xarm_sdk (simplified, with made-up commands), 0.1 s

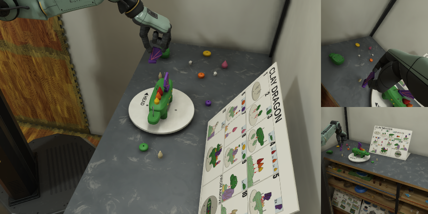R 542 -140 141, 0 0 -100, 96 -29 0, 16, tips 20 31 148, 20 79 150, 8 53 76, -13 51 68. Base. Camera 251 -992 715, 24 68 -69, 94 -34 -1
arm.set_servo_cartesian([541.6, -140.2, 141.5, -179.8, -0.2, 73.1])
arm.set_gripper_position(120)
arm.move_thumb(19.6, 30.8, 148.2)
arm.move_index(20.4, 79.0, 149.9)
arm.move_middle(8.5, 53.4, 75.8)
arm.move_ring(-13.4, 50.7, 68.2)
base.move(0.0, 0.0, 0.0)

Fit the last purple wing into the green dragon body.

arm.set_servo_cartesian([531.7, -167.7, 148.4, -179.9, 0.3, 56.0])
arm.set_gripper_position(10)
arm.move_thumb(20.4, 41.4, 145.6)
arm.move_index(21.7, 68.4, 147.4)
arm.move_middle(8.5, 53.3, 75.8)
arm.move_ring(-13.4, 51.0, 67.2)
